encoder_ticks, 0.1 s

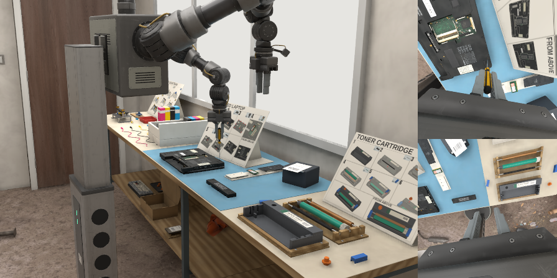R joints 128 40 -123 123 -69 20 -12, 448 -291 1242, 0 0 -100, -1 -100 0, 30. L joints 83 20 -116 79 -60 -2 29, 555 198 957, 1 0 -100, 86 -51 1, 14. Torso joints 932. Base. Camera -498 -1609 1457, 47 85 -24, 88 -48 0
3504,2505,644,3446,1266,2272,1915,30,2987,2275,730,2946,1360,2026,2380,14,932,0,0,2048

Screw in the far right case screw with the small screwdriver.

3503,2503,643,3443,1266,2273,1913,30,3013,2258,663,2945,1408,2064,2050,0,932,0,0,2048
